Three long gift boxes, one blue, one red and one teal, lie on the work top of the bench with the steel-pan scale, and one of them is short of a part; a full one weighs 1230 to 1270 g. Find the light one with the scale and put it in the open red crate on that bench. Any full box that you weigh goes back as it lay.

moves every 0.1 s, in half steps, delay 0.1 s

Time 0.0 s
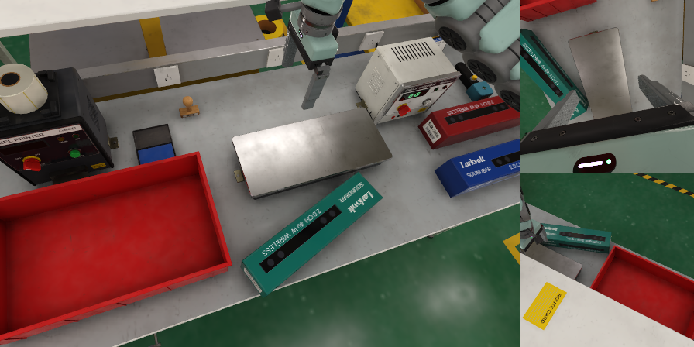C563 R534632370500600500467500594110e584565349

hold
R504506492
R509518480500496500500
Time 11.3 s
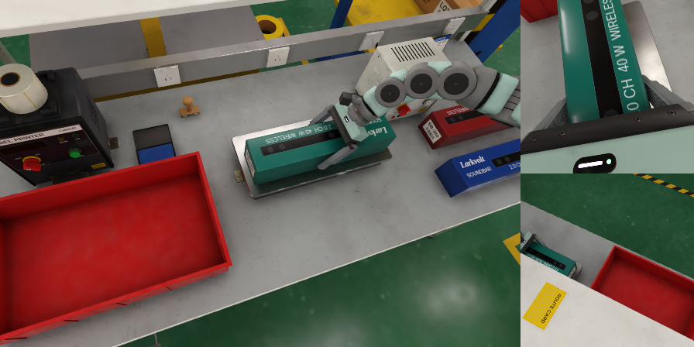C563 R558692365446582481468500595110e647617356

hold
R498498501500500500460
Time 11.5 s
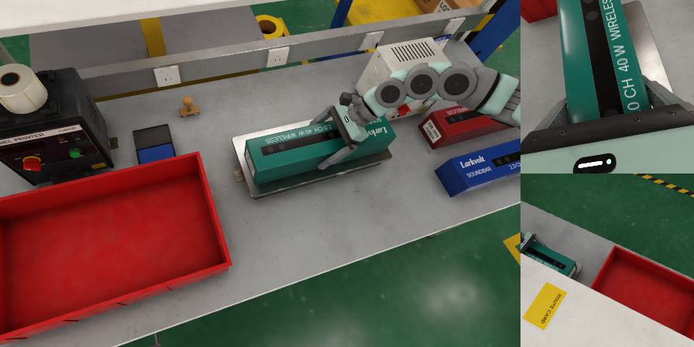C563 R558692365446582481468500595104e647617356

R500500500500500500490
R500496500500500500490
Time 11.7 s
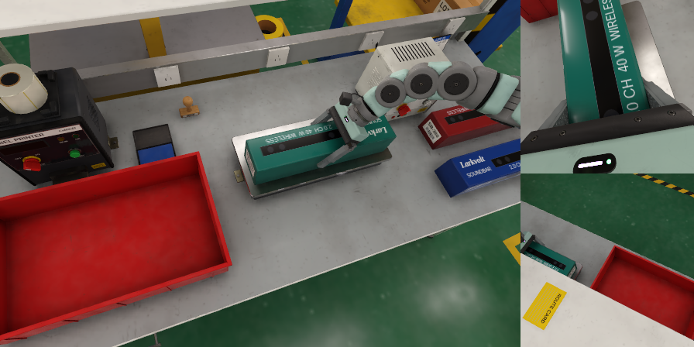C563 R558692365446582481468500595099e647617356

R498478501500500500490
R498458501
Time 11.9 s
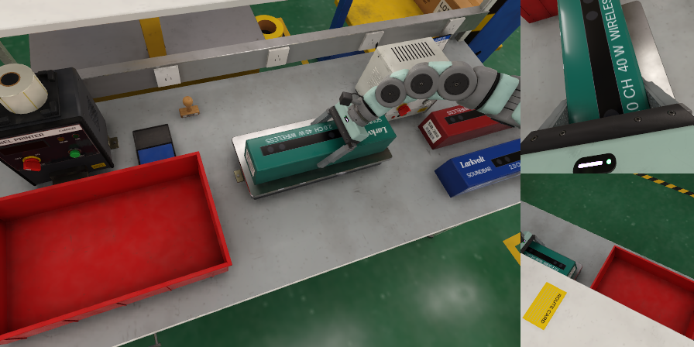C563 R558692365446582481468500595099e647617356

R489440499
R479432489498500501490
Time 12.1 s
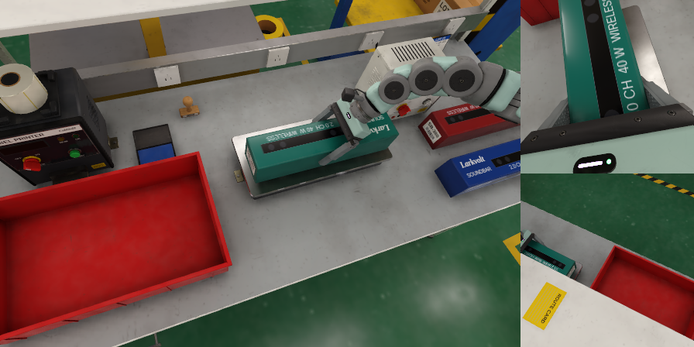C563 R559689365446582482468500595100e648615357

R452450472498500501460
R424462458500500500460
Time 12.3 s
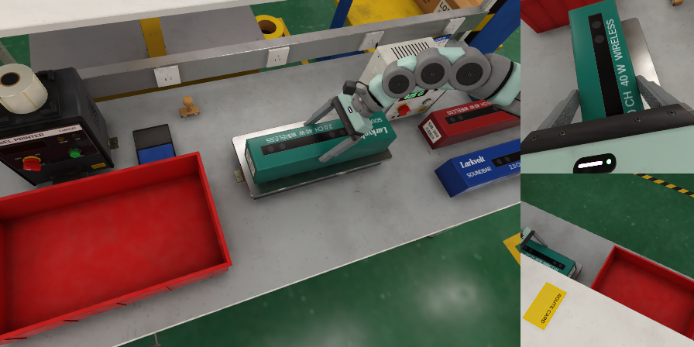C563 R556680364446582482469500595103e648611358

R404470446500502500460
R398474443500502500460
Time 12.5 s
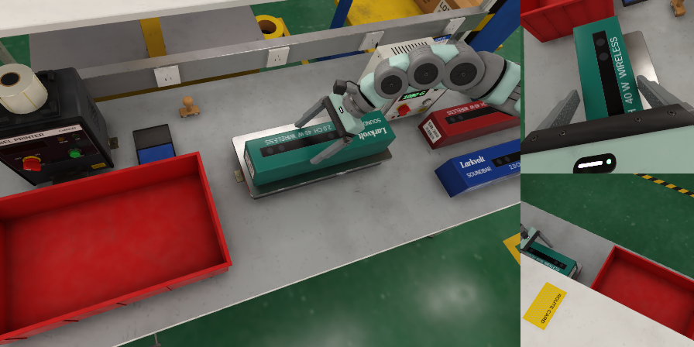C563 R547677359446582482469500595106e642610358

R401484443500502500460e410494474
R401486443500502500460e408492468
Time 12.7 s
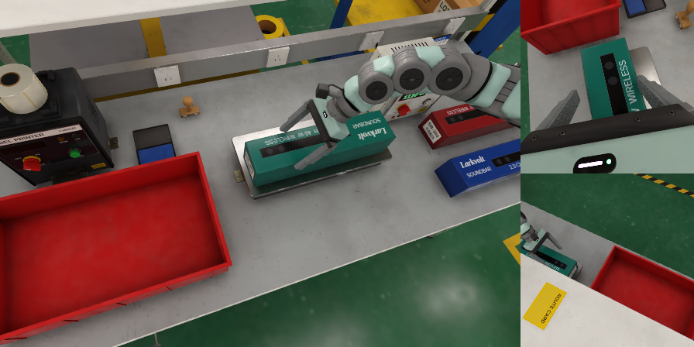C563 R536675353446582482470500595105e632610356

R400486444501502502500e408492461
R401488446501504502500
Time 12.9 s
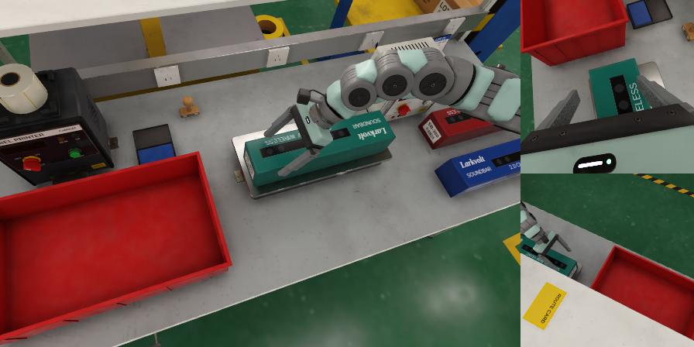C563 R525673347446582482470501595103e622609353

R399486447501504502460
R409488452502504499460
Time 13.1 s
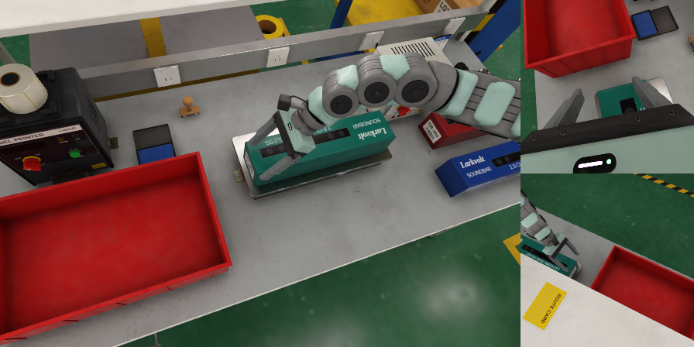C563 R514672342445582483471501596085e612608348

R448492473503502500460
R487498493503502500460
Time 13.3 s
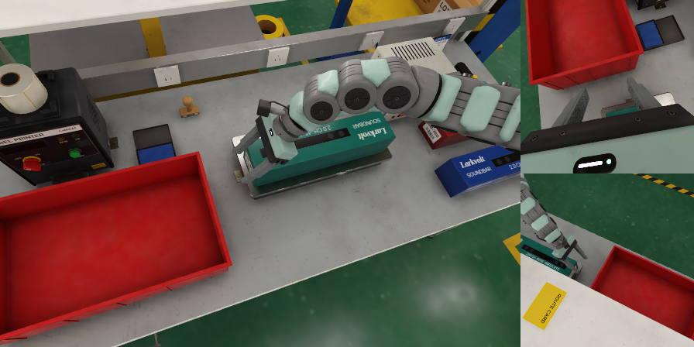C563 R504670336445582483472501596067e602607343

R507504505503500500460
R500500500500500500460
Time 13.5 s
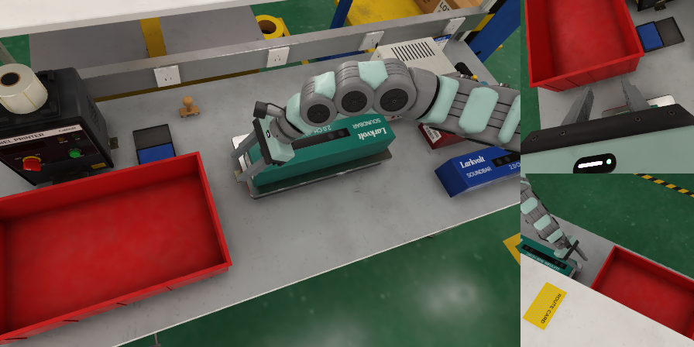C563 R505671337445582484472500596049e600606341

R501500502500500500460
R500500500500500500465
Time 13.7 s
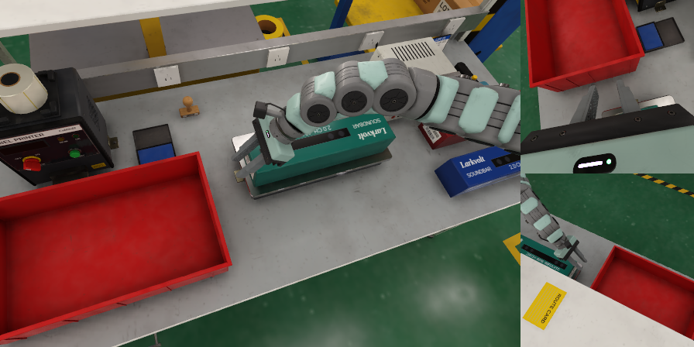C563 R505671337445582484472500596031e600606341

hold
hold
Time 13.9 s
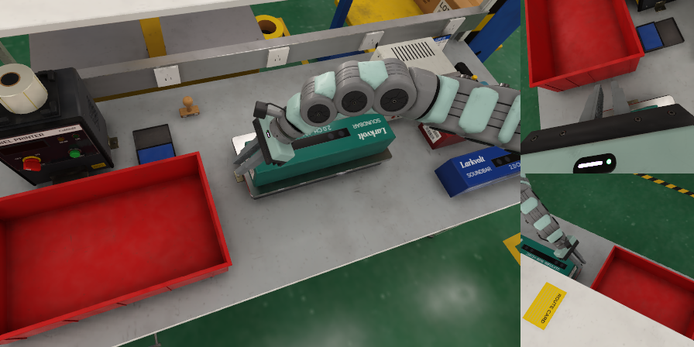C563 R505671337445582484472500596017e600606341

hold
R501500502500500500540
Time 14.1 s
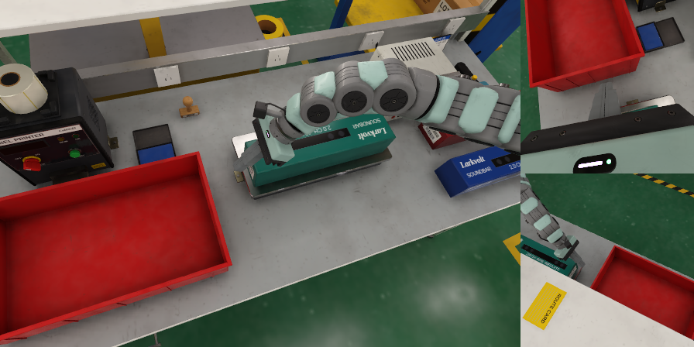C563 R505671337445582484472500596000e600606341

R516498508500500500540
R534498517500498500540
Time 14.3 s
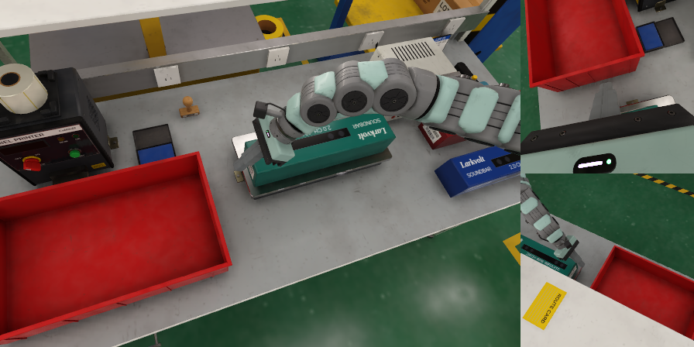C563 R505670337445582484472500596000e600606341

R558498531500498500540
R572494543500498500540
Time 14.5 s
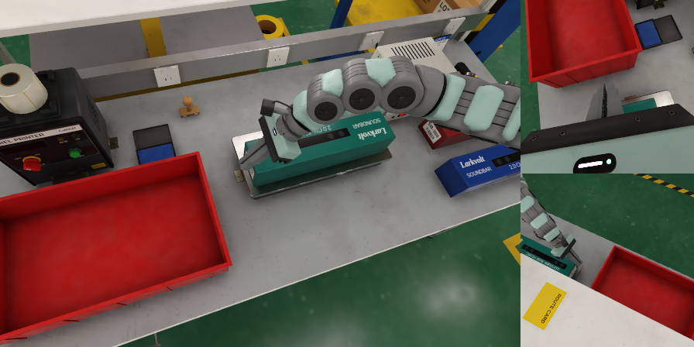C563 R510670339445582484471500596009e604607343

R583494547500498500540
R588496547498496501540
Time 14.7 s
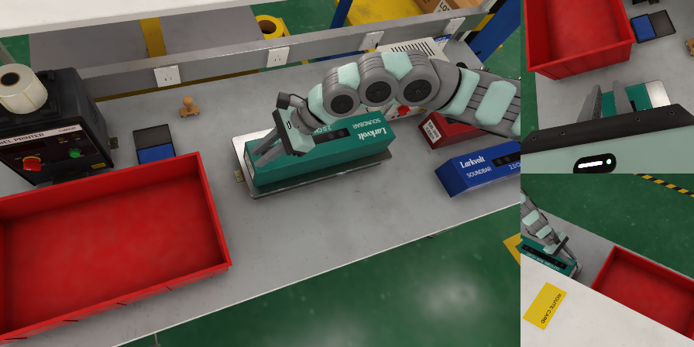C563 R516669342445582484471499596022e611607348

R590494546498496501540
R590494549497496500540
